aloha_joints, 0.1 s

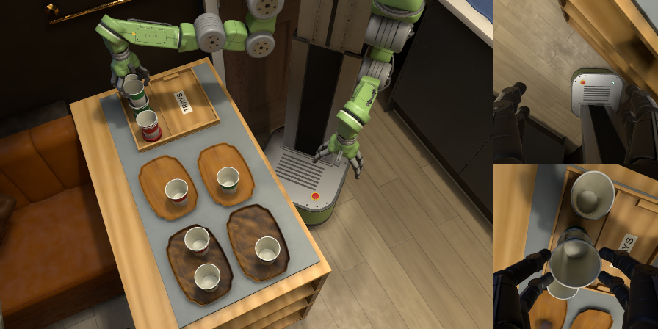R joints 52 6 91 14 123 144 -88, 373 -576 970, 0 0 -100, -93 36 0, 62, tips 18 -40 147, 18 39 147, -18 39 147, -18 -39 147. L joints -1 -60 88 88 112 158 -157, 336 193 896, 0 0 -100, 0 -100 0, 126, tips 18 74 147, 18 -74 147, -18 -74 147, -18 74 147. Torso joints 675. Base. Camera 1089 238 2048, -46 -24 -85, -42 91 -2
[-0.014, -1.042, 1.535, 1.538, 1.951, 2.749, -2.748, 1.00, 0.018, 0.074, 0.147, 0.018, -0.074, 0.147, -0.018, -0.074, 0.147, -0.018, 0.074, 0.147, 0.911, 0.101, 1.588, 0.241, 2.150, 2.505, -1.534, 0.49, 0.018, -0.040, 0.147, 0.018, 0.039, 0.147, -0.018, 0.039, 0.147, -0.018, -0.039, 0.147, 0.675, 0.000, 0.000, 0.000]

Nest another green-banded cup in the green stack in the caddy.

[-0.014, -1.056, 1.557, 1.530, 1.951, 2.749, -2.748, 1.00, 0.018, 0.074, 0.147, 0.018, -0.074, 0.147, -0.018, -0.074, 0.147, -0.018, 0.074, 0.147, 0.911, 0.045, 1.504, 0.343, 2.209, 2.427, -1.476, 0.47, 0.018, -0.039, 0.147, 0.018, 0.036, 0.147, -0.018, 0.037, 0.147, -0.018, -0.037, 0.147, 0.672, 0.000, 0.000, 0.000]
